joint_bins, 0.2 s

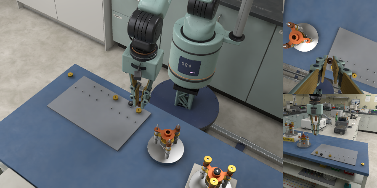R joints 6 28 97 -1 56 -4, 777 -79 1037, -1 -2 -100, -2 -100 2, 16. Torso joints 27. Base. Camera 1555 172 1939, -65 -21 -73, -34 94 4

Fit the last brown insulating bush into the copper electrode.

116 134 117 128 133 140 0 128 128 128 128
